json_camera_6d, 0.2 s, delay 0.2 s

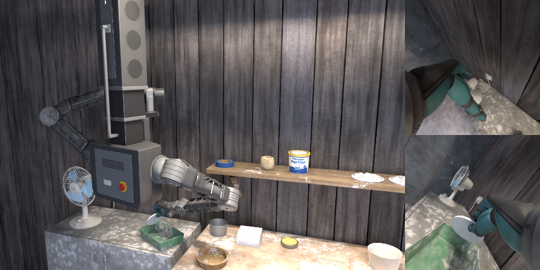R -273 478 1948, -45 74 50, -63 -66 40, 5, tips 14 41 123, 16 61 124, 4 61 122, -12 58 120. L -496 -84 1909, 19 90 39, 73 14 -67, 96, tips 15 12 123, 21 -106 124, 4 -106 125, -13 -107 122. Base. Camera 952, -1 -99 -17
{"right": {"position": [-0.273, 0.478, 1.948], "rotation": [-0.630, 0.137, -0.764, -0.634, -0.659, 0.405], "gripper": 0.005, "thumb": [0.014, 0.041, 0.123], "index": [0.016, 0.061, 0.124], "middle": [0.004, 0.061, 0.122], "ring": [-0.012, 0.058, 0.120]}, "left": {"position": [-0.496, -0.084, 1.909], "rotation": [0.660, -0.411, 0.629, 0.727, 0.140, -0.672], "gripper": 0.096, "thumb": [0.015, 0.012, 0.123], "index": [0.021, -0.106, 0.124], "middle": [0.004, -0.106, 0.125], "ring": [-0.013, -0.107, 0.122]}, "base": [0.000, 0.000, 0.000]}

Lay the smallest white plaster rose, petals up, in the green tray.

{"right": {"position": [-0.275, 0.528, 1.958], "rotation": [-0.632, 0.139, -0.762, -0.641, -0.647, 0.413], "gripper": 0.000, "thumb": [0.019, 0.070, 0.108], "index": [0.020, 0.037, 0.114], "middle": [0.004, 0.056, 0.120], "ring": [-0.011, 0.056, 0.119]}, "left": {"position": [-0.496, -0.084, 1.909], "rotation": [0.660, -0.412, 0.629, 0.727, 0.140, -0.672], "gripper": 0.096, "thumb": [0.015, 0.012, 0.123], "index": [0.021, -0.106, 0.124], "middle": [0.004, -0.106, 0.125], "ring": [-0.013, -0.107, 0.122]}, "base": [0.000, 0.000, 0.000]}
